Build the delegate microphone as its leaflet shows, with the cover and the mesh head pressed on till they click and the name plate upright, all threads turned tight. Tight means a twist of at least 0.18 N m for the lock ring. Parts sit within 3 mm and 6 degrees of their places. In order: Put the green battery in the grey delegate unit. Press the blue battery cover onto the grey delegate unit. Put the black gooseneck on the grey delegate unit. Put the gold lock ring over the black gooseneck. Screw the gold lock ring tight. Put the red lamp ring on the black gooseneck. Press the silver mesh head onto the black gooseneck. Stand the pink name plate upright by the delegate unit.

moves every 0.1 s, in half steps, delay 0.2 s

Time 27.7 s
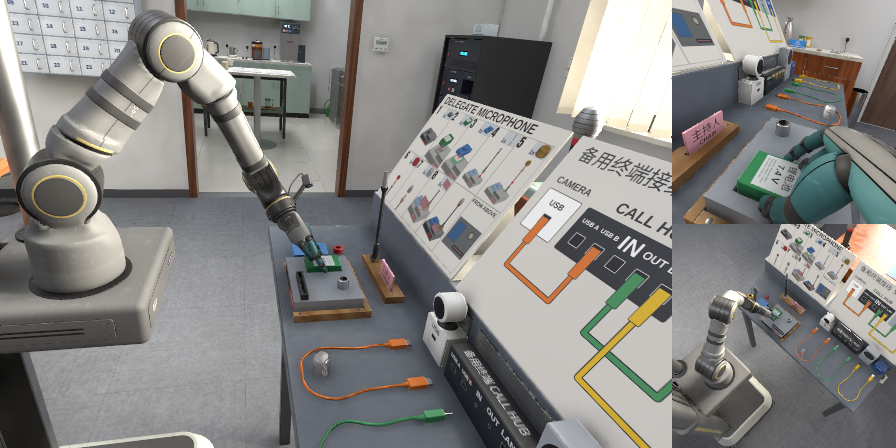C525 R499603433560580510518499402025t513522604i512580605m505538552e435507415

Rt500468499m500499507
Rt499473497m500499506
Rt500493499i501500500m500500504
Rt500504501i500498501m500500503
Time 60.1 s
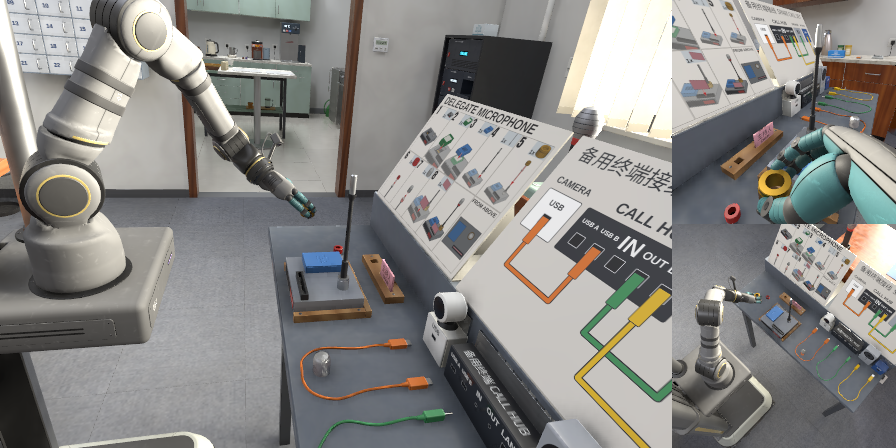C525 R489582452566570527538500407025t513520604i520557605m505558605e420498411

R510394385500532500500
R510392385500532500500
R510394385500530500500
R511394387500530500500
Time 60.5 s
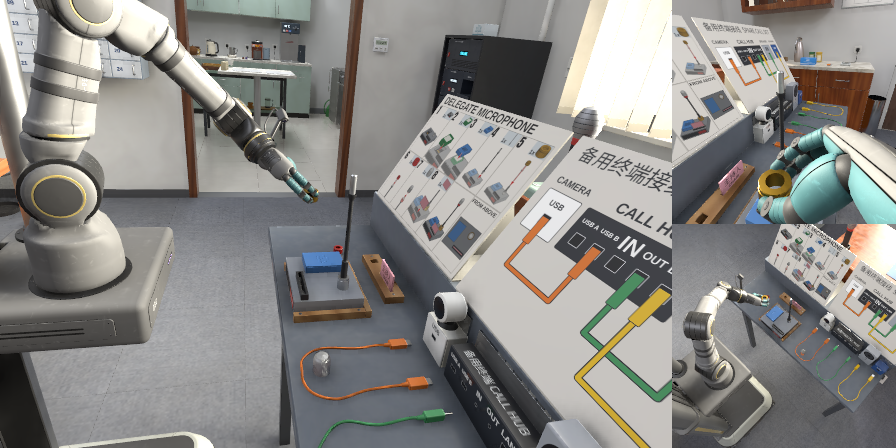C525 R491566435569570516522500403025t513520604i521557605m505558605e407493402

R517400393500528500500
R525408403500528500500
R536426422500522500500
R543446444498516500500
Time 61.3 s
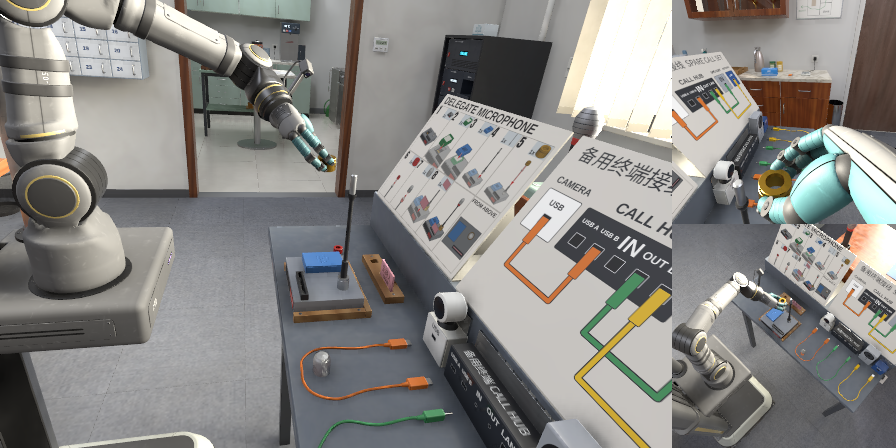C525 R499544411571571500501500400025t513520604i520557605m505558605e400492397

hold
hold
R502500500
hold
hold
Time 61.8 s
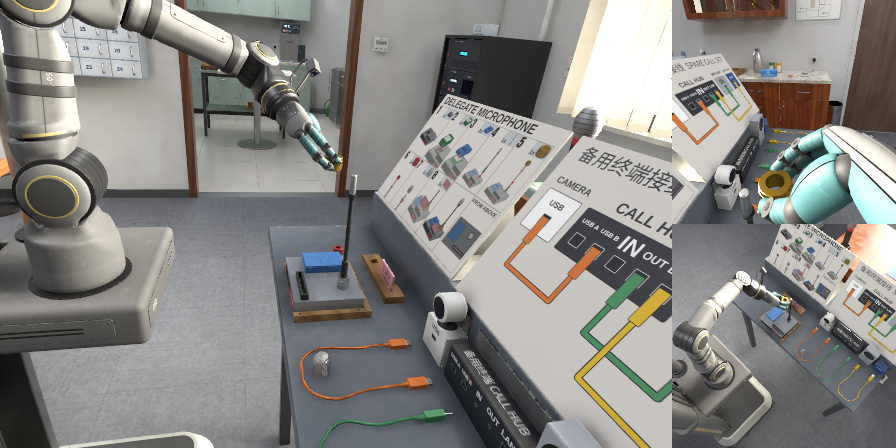C525 R500544411571570500500499400025t512520604i520557605m505558605e401492398

hold
hold
R500498498
Re504500492
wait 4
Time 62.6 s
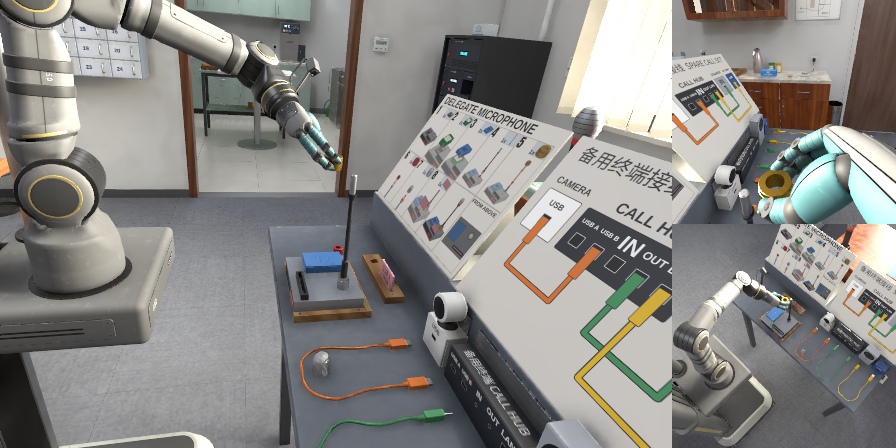C525 R500543411571570500500500400025t512520604i520556605m505558605e401492397

hold
hold
R512500499500500498500
R524502499498500496500
R542502500496500492500
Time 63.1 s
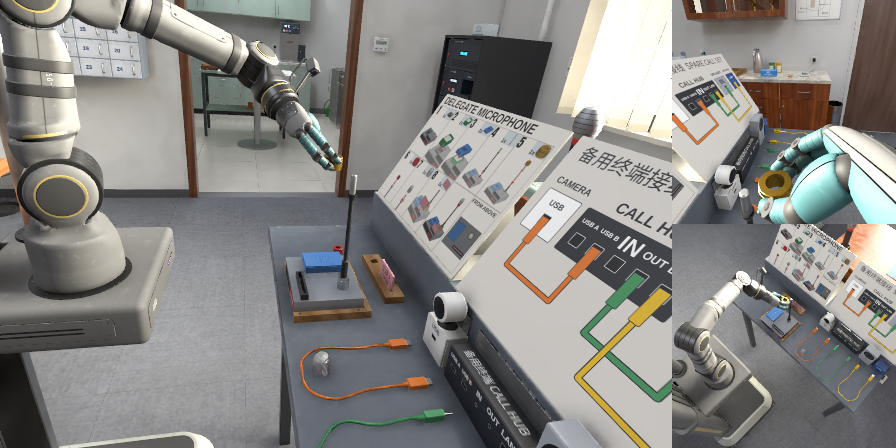C525 R500543411571570500500499400025t512520604i520556605m505558605e401492397

R552504501496500490500
R550512502
R540524502498500494500
R522538501
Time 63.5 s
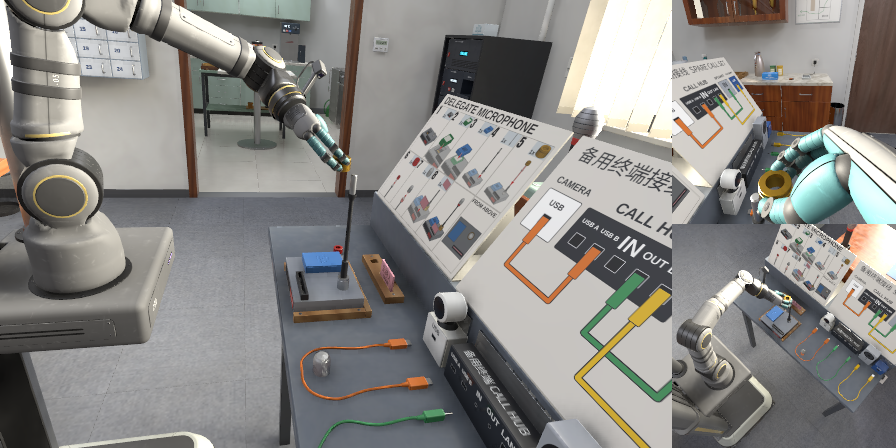C525 R506544411573568498500498400025t512520604i520556605m505558605e406493399

R510548500t500514497i499493498m501494498
R502554498t500512498i499494499m501495499
R500554498
R500554498t501512497i499494498
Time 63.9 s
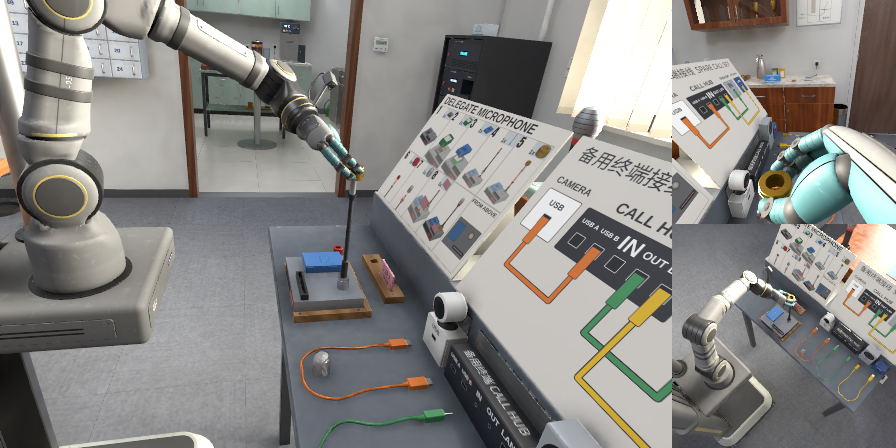C525 R510549411575567498500497400025t512520604i520556605m505558605e410493401

R500556498
R500568498
R500584498
R500596498
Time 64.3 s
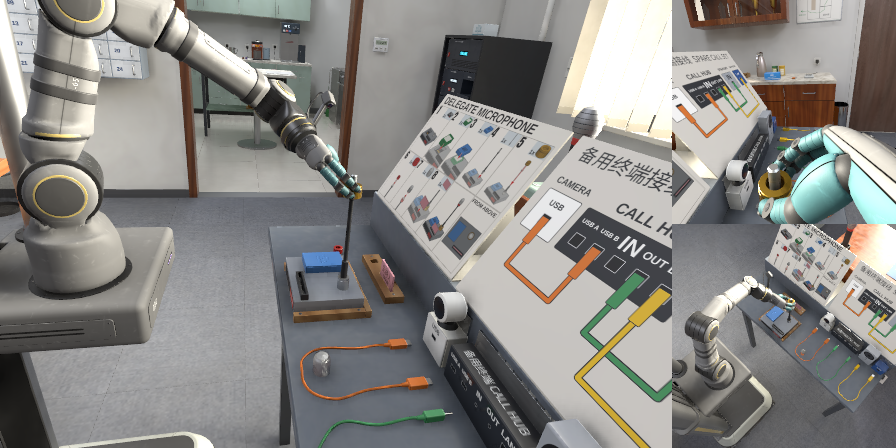C525 R509557411575566498500497400025t511520604i520557605m505559606e413494403

R500602498
R500604498
R500604500500498500500
R498604498500488500500
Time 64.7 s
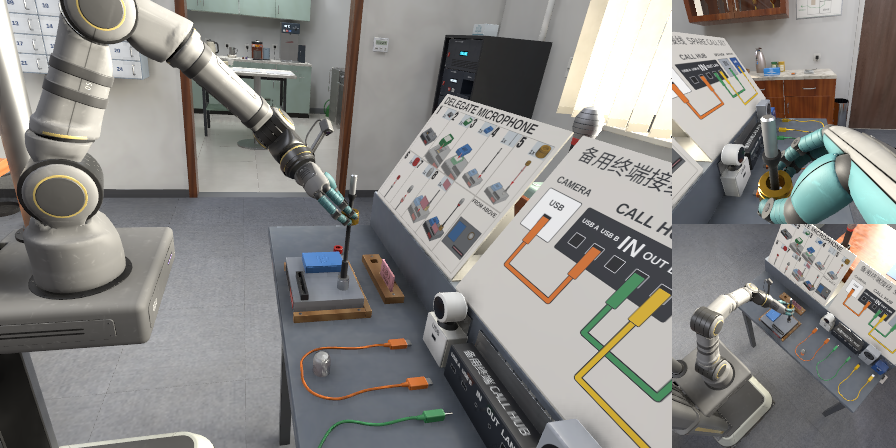C525 R509571411575566498500497400025t511520604i520557605m505559606e420497406

R498598498500476502500t502512498
R498570494502456502500t503514497m500493498
R498538492502440502500t503515496i499492498
R498514490502428502500t502517495m500492497
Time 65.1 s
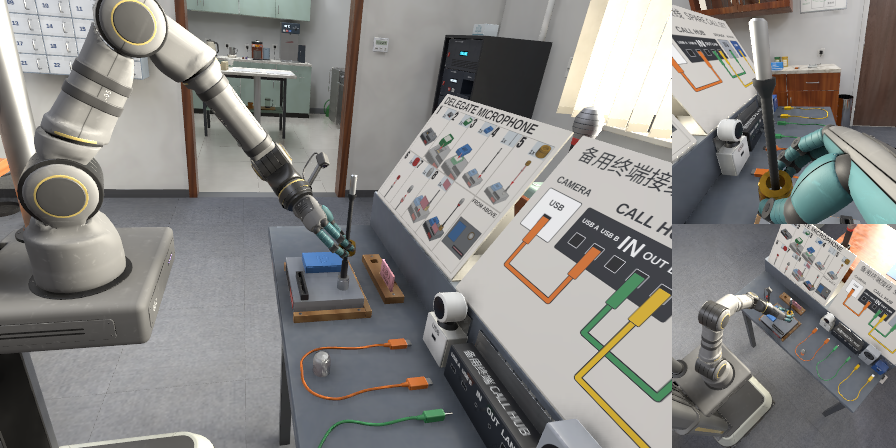C525 R510587411575566502506496400025t512520604i520557605m505559606e427500410

R498506490500422502500
R498506490500420502500i499491498
R500508490500418502500
R502508490500418502500
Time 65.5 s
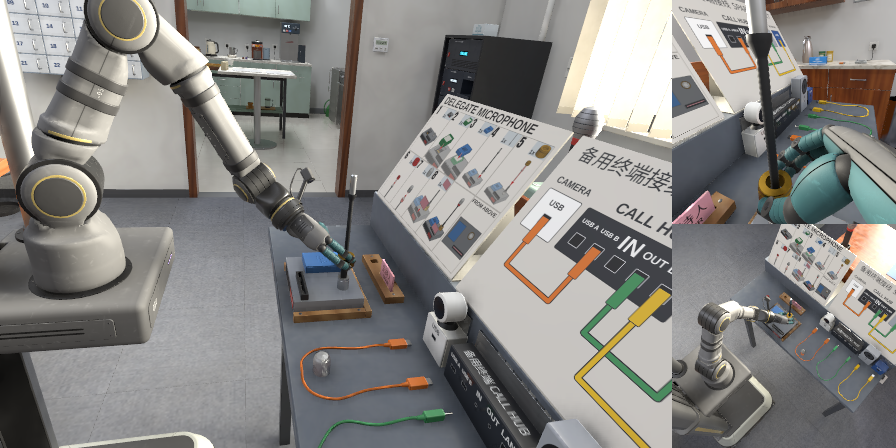C525 R510590411569566528541497409025t513520604i520557605m506558605e423497404

R504508490500416502500
R504508490500416502500
R506506490502416502500
R506506492502416502500
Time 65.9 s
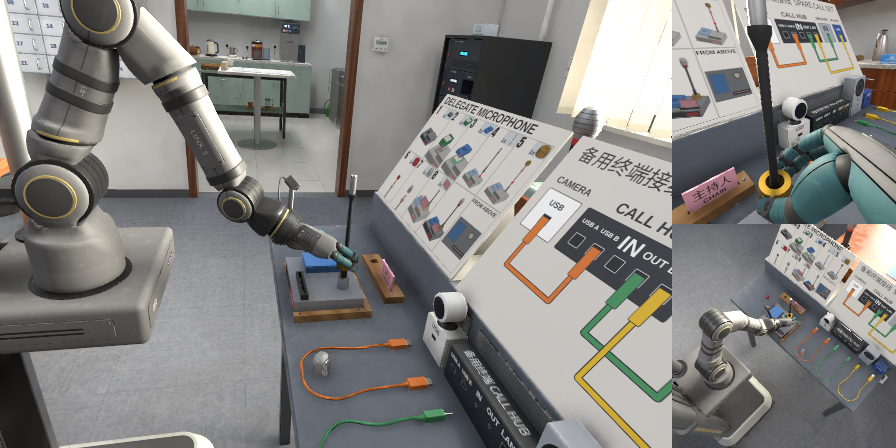C525 R510591410551567554574497433025t513520604i520557605m506558605e424497397

R506506494502416502500
R508506494500416502500
R508506496500416500500
R508506496500416500500e567546469
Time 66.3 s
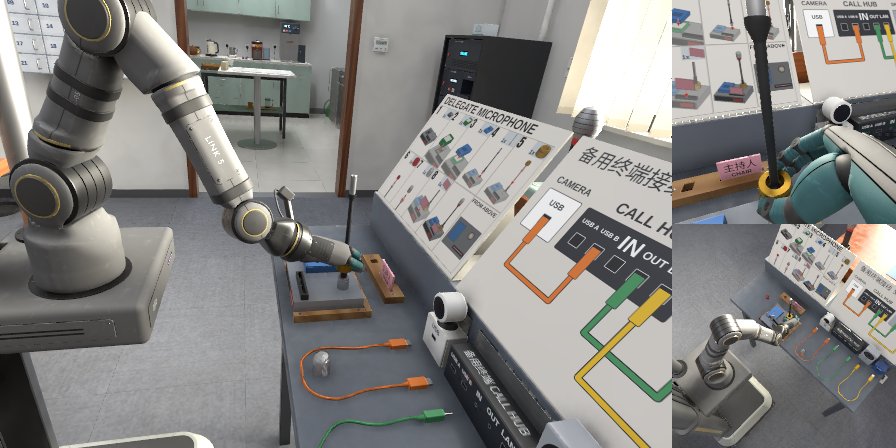C525 R510592410524567571595497470025t513520604i520557605m506558605e430500389

R508506496502416500500
R508506498500416500500
R508506500500416502500t502514497i498493498m499493498
R508506502500416502500t501511497i499494498m500494498
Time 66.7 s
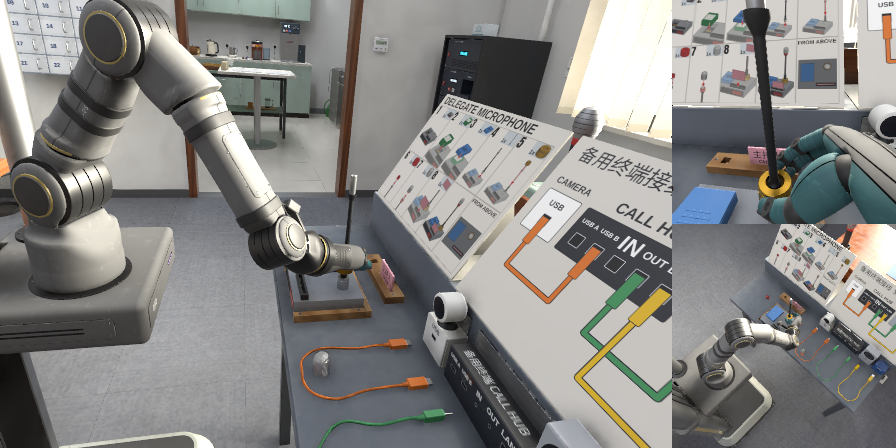C525 R510593410493566574599497513025t513520604i520557605m506558605e440507384

R506506504500418502500
R506506504500424500500
R506506504500432500500t501512498
R504504502500446500500
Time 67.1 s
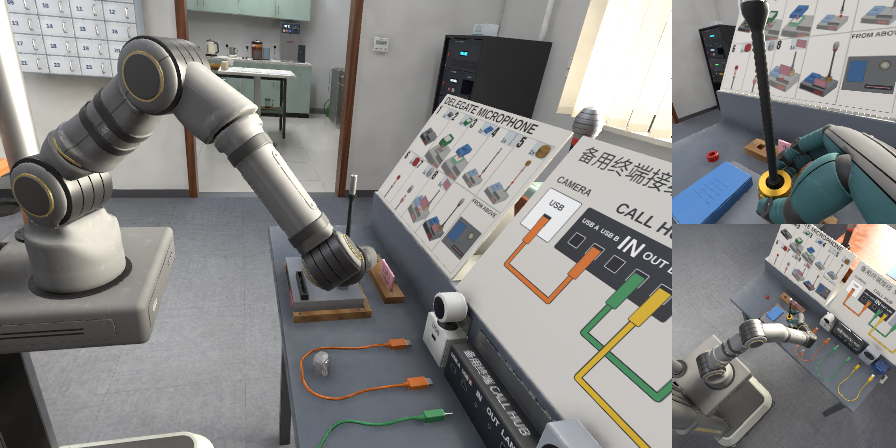C525 R510594410462566564585497553025t513519604i520556605m506558605e450518383

R504502502500460500500
hold
Rt502513497
R500500500t502515496i499493498m499494498
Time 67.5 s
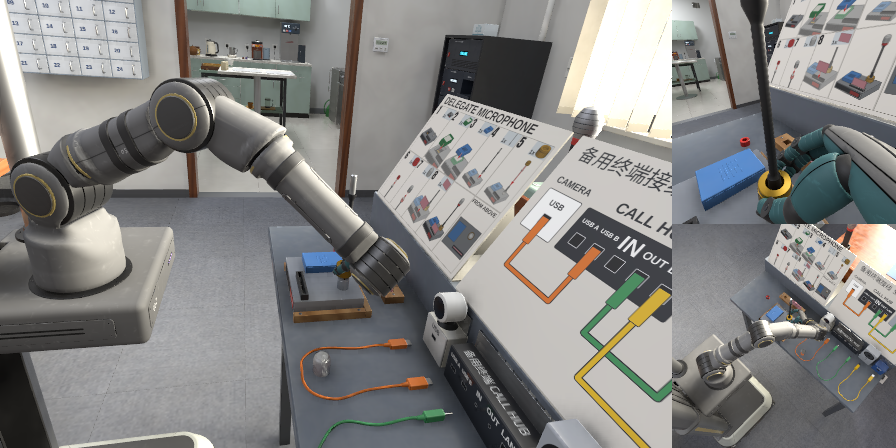C525 R511594410445566551566497575025t513519605i520556605m506558605e456527383

Rt502517496m499493498
Ri498492498
Rm500492497
hold
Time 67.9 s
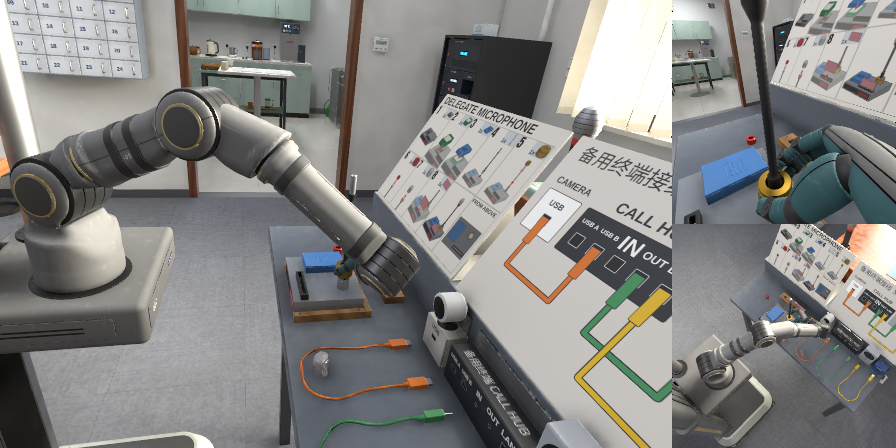C525 R511594410444566549564497577025t513520605i521556605m505558605e456527383

hold
hold
R500500500500500498500
R500500502500500494500
